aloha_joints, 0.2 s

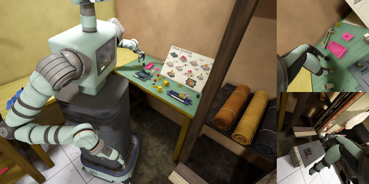R joints -36 31 2 141 39 -69 34, 240 -321 66, 0 0 -100, 100 0 0, 81, tips 13 -10 103, 18 89 104, 3 90 105. L joints -53 32 35 122 42 -67 76, 97 593 81, 0 0 -100, -39 -92 0, 28, tips 12 -11 104, 13 -68 105, 5 -36 62. Torso joints 256. Base. Camera 439 -581 725, -23 73 -64, 95 30 0
[-0.923, 0.554, 0.608, 2.138, 0.729, -1.163, 1.319, 0.35, 0.012, -0.011, 0.104, 0.013, -0.068, 0.105, 0.005, -0.036, 0.062, -0.622, 0.546, 0.042, 2.455, 0.678, -1.206, 0.602, 1.00, 0.013, -0.010, 0.103, 0.018, 0.089, 0.104, 0.003, 0.090, 0.105, 0.256, 0.000, 0.000, 0.000]

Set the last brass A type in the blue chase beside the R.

[-0.944, 0.535, 0.600, 2.074, 0.709, -1.069, 1.256, 0.35, 0.012, -0.011, 0.104, 0.013, -0.068, 0.105, 0.005, -0.036, 0.062, -0.621, 0.546, 0.042, 2.455, 0.678, -1.208, 0.603, 1.00, 0.013, -0.010, 0.103, 0.018, 0.089, 0.104, 0.003, 0.090, 0.105, 0.256, 0.000, 0.000, 0.000]
